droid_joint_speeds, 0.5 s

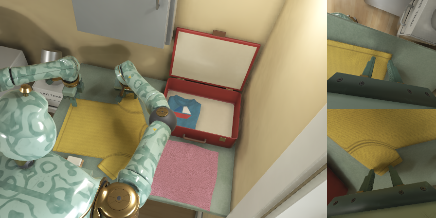R joints 98 12 -99 62 -123 84 -159, 656 -82 30, 23 1 -97, -12 99 -1, 40. L joints 88 27 -83 83 113 -108 8, 559 134 25, -1 -1 -100, 99 13 -1, 35. Torso joints 252. Base. Camera -136 -354 1114, 57 8 -81, 25 -96 8

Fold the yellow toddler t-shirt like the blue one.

[-0.04, -0.01, -0.01, -0.03, -0.01, -0.04, 0.01, 0.64, -0.04, -0.01, 0.00, -0.03, -0.05, 0.04, -0.04, 0.68, 0.000, 0.000, 0.000, 0.000]
